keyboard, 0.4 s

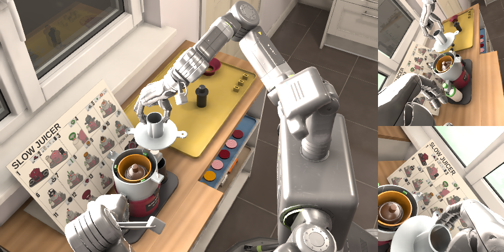R -97 866 820, 0 100 0, -100 0 6, 40, tips 15 19 124, 24 74 125, 6 74 125, -10 42 56, -22 42 51. L -145 804 429, 0 100 0, 7 0 -100, 32, tips 15 -23 124, 24 -70 125, 6 -70 125, -10 -40 66, -22 -39 59. Base. Camera 1957, 0 74 68, 100 0 0

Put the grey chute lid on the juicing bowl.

R> a24 r15 s45 e16 x15 L> s1
